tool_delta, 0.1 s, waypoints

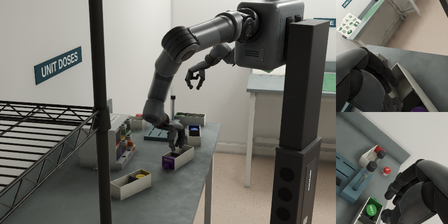R 132 567 2115, -8 100 0, -98 -8 20, 16, tips 17 30 123, 25 63 124, 6 63 124, -13 41 66. L 34 693 1660, 4 99 16, -65 14 -74, 17, tips 16 -30 123, 25 -64 125, 6 -63 124, -13 -41 66. Base. Camera 771, 0 31 95, 100 0 0

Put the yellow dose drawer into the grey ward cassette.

R500500500500499500501t500500500i500499500m500500500r500499499 L499496478500500500501t500500500i500501500m500499500r500500501 B500500500
